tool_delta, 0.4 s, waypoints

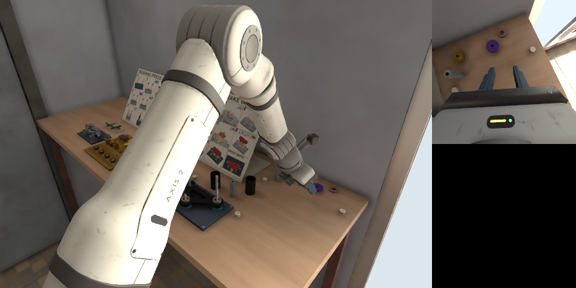R 266 504 666, 52 81 27, 47 0 -88, 40. Base. Camera 571, -1 47 88, 100 1 0

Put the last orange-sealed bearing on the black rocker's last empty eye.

R583500588504503495500 B500500500
